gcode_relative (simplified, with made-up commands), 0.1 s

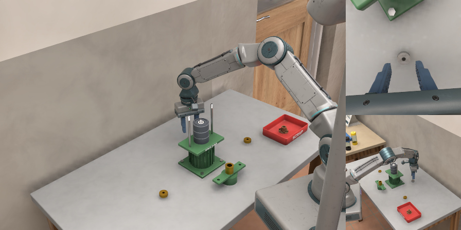R 626 254 843, -1 0 -100, 4 100 0, 42. Camera -646 733 1719, 82 -26 -51, -34 -94 -6

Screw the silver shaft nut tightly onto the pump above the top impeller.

G91 G1 X-0.2 Y0.5 Z-1.8 A0.0 B0.1 C0.7 S42.0
